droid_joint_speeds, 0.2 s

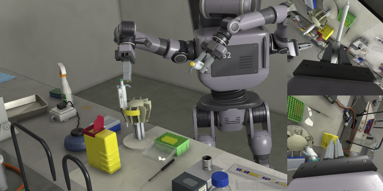R joints -28 118 48 81 -79 71 -71, 534 -479 336, 63 -6 -77, 77 -9 64, 6. L joints 133 -6 -110 69 -44 41 -140, 466 -193 326, 32 -65 -69, 53 72 -45, 23. Torso joints 390. Camera 2086 -325 912, -92 -6 -39, -2 99 -10

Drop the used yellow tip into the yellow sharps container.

[-0.38, 0.32, -0.12, -0.79, 0.09, 0.01, -1.00, 1.00, 0.12, -0.09, 0.02, 0.19, -0.19, 0.19, -0.29, 1.00, 0.000]
